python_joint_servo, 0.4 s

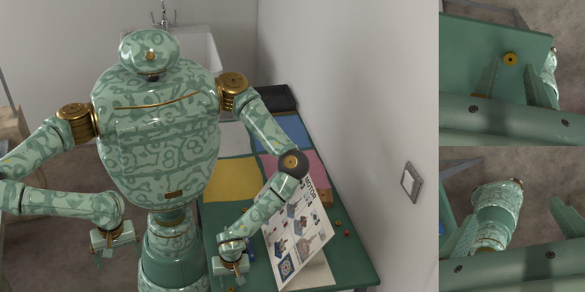R joints 98 53 -106 127 -122 93 -134, 354 -208 275, 0 1 -100, 1 -100 -1, 98. L joints 76 21 -121 89 89 -63 83, 389 106 48, -1 -1 -100, -22 -98 2, 34. Torso joints 452. Base. Camera 1215 -180 1335, -74 23 -63, 32 95 -2
right.servo_j([1.712, 0.918, -1.859, 2.209, -2.134, 1.623, -2.347])
right.gripper.move(0.098)
left.servo_j([1.326, 0.361, -2.111, 1.560, 1.549, -1.096, 1.453])
left.gripper.move(0.034)
torso.move(0.452)
base.move(0.000, 0.000, 0.000)

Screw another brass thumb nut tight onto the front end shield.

left.servo_j([1.271, 0.337, -2.112, 1.483, 1.524, -1.070, 1.475])
left.gripper.move(0.030)
